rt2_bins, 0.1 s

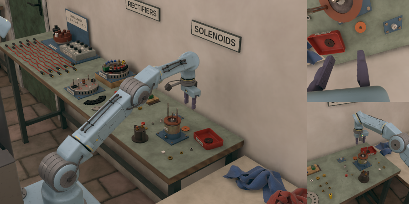R 742 87 156, 0 -1 -100, 16 99 -1, 48. Camera -399 -1164 1080, 53 70 -48, 79 -61 -1

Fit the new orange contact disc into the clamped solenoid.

0 131 135 112 129 129 118 85
